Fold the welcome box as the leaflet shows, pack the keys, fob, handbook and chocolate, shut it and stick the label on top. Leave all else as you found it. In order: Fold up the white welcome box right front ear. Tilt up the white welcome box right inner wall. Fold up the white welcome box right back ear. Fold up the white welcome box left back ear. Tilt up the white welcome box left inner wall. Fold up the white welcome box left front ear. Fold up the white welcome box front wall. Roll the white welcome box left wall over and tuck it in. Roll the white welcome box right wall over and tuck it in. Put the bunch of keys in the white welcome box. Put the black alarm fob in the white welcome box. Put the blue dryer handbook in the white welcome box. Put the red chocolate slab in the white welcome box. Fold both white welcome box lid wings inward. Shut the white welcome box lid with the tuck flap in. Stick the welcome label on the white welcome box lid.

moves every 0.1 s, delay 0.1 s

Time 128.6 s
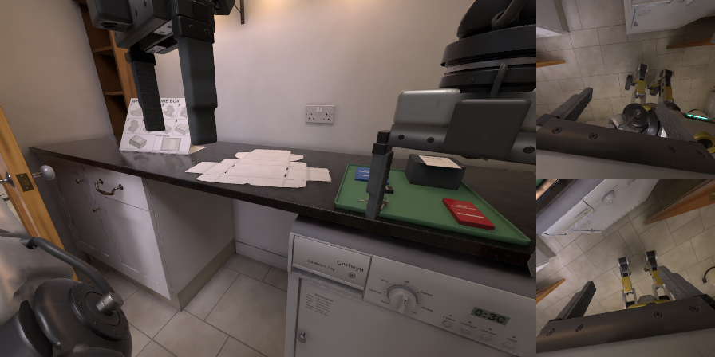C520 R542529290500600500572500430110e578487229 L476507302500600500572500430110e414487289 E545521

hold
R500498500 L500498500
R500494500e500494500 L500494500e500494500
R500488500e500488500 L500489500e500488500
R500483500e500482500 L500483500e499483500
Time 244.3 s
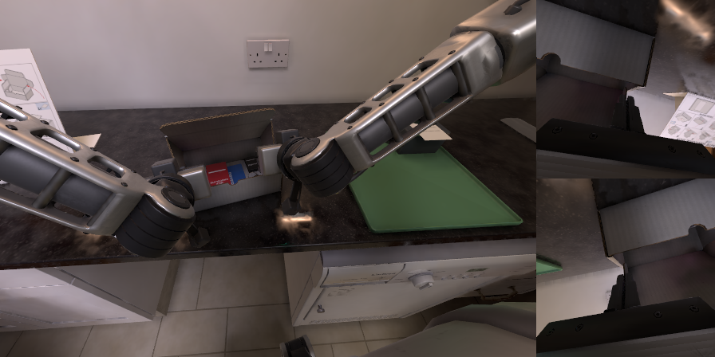C545 R502570342473551582405497470002e575502314 L454572326470547583406503465002e421494277 E485546

R500500500500500500500
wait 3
R500500500500500500522 L499500500499501501500
R501499499499500500500 L499500500499503502500
R505495492493500498500e512496494 L499500500499502502500
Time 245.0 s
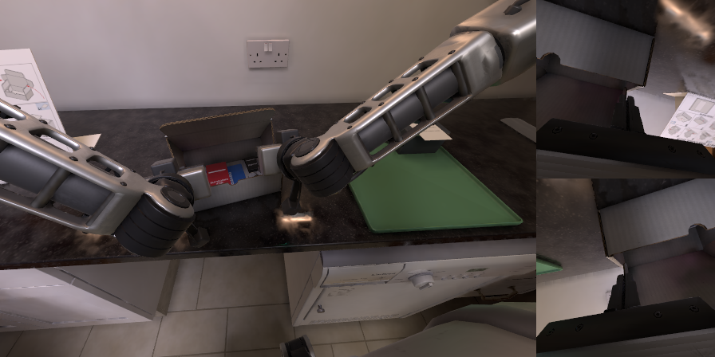C545 R502570342473551582405497470004e575502314 L453572326471547583406502466002e420493277 E485546

R511489487488499494500e524492487
R521485490487492488500e540492477
R527482496488485482500e548494471
R521474497489481480500
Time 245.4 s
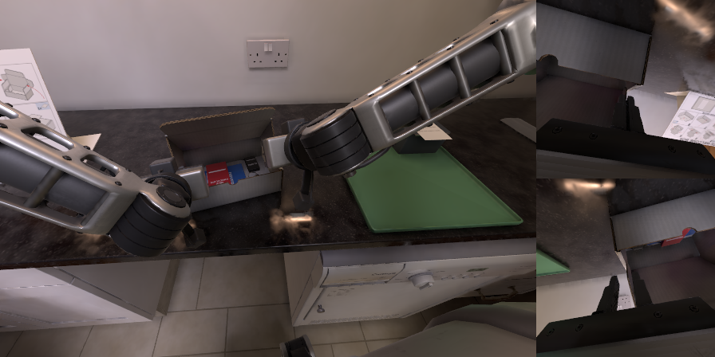C545 R507566338476564572406502466024e585499308 L453572326471547583406500467002e420493277 E485546

R510467496489480479500
R503463495489481479500
R499463494488480479500
R492463498489477483500
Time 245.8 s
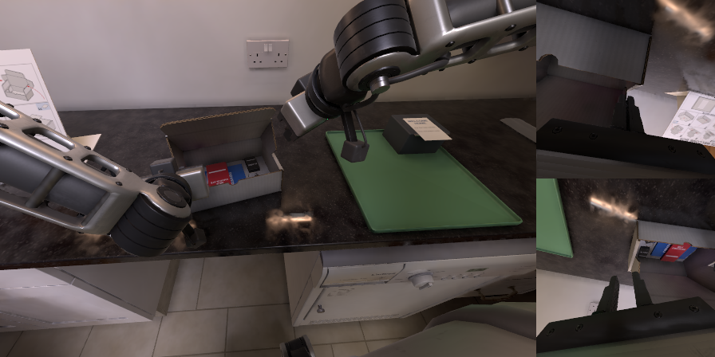C545 R513555337479579557420519443024e594492298 L453572326471547583406500467002e420493277 E485546

R485464503490473487510
R479468506490472488500
R473473507490472488528
R466483506490472489500
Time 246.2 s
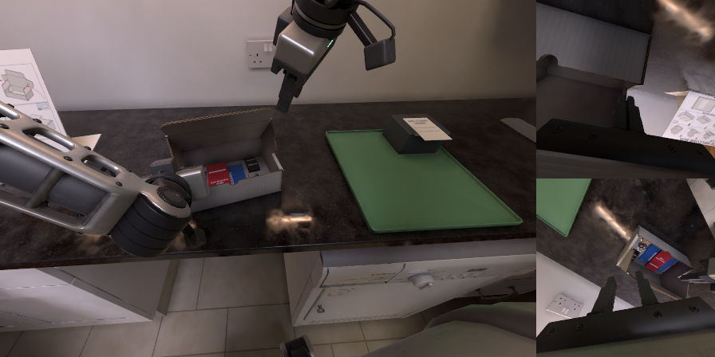C545 R507537337482592535455524414034e586486299 L453572326471547583406500467002e420493277 E485546

R461492505490472489520
R460500504491472489500e444501517
R459504504491472489510e441505514
R460506504491473489500e437510512
